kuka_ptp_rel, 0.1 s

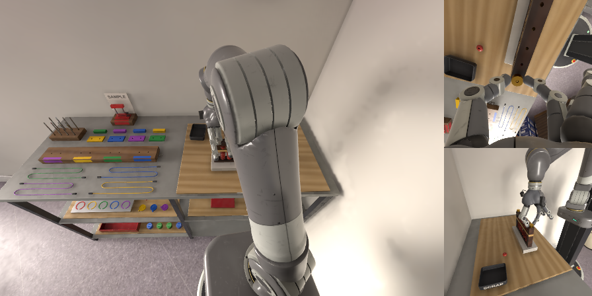R joints -34 19 -30 103 -10 72 155, 561 86 215, -1 0 -100, -99 -10 1, 24, tips 0 -27 175, 30 124 157, 0 21 178, -30 125 157. Torso joints 758. Base. Camera 17 144 774, 65 -10 -76, -15 -99 0

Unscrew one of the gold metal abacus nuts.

GRIP(20.7)
SET_thumb({thumb_x 0.0, thumb_y -3.4, thumb_z 0.9})
SET_index({index_x 0.0, index_y 2.0, index_z -1.0})
SET_middle({middle_x 0.0, middle_y -0.2, middle_z 1.0})
SET_ring({ring_x 0.0, ring_y 0.0, ring_z -1.0})
